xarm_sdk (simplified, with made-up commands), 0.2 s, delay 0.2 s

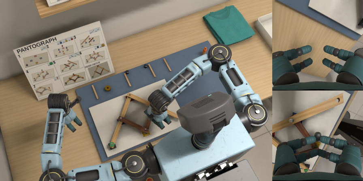R 285 42 917, -1 -2 -100, -94 -35 1, 7, tips 19 -11 109, 19 12 109, -19 5 107, -19 -6 107. L 416 413 958, 0 0 -100, -91 -41 -1, 24, tips 19 20 109, 19 -20 109, -19 -20 109, -19 20 109. Base. Camera -139 309 2242, 41 -16 -90, -39 -92 -1
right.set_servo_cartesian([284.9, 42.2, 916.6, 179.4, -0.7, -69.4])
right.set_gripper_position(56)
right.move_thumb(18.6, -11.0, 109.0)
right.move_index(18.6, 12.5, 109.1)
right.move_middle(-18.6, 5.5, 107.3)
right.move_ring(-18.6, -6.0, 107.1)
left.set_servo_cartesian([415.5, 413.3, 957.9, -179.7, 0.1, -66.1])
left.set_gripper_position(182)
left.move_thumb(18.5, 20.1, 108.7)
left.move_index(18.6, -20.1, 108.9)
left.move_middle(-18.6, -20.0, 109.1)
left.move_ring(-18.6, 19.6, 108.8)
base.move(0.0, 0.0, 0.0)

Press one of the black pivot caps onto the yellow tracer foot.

right.set_servo_cartesian([265.5, 121.3, 919.9, 179.7, -0.2, -70.2])
right.set_gripper_position(0)
right.move_thumb(18.6, -5.2, 105.0)
right.move_index(18.6, 3.5, 103.1)
right.move_middle(-18.6, 0.7, 103.1)
right.move_ring(-18.6, -1.2, 103.0)
left.set_servo_cartesian([415.4, 413.2, 957.8, -179.7, 0.0, -66.1])
left.set_gripper_position(186)
left.move_thumb(18.5, 20.4, 108.7)
left.move_index(18.6, -19.9, 108.9)
left.move_middle(-18.6, -19.6, 109.2)
left.move_ring(-18.6, 19.2, 108.4)
base.move(0.1, 0.0, 0.0)
